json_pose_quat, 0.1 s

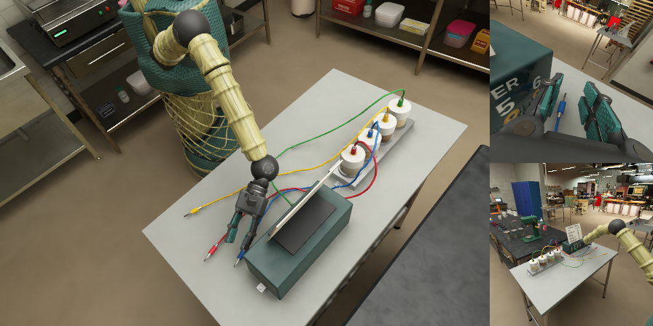R 807 -813 86, 5 -90 -43, -100 -6 1, 39. Camera 1138 -1061 968, -41 45 -79, 85 51 -15
{"arm": {"position": [0.807, -0.813, 0.086], "rotation": [0.370, 0.618, -0.576, 0.386], "gripper": 0.039}}

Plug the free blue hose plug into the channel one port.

{"arm": {"position": [0.809, -0.813, 0.069], "rotation": [0.376, 0.609, -0.583, 0.384], "gripper": 0.030}}
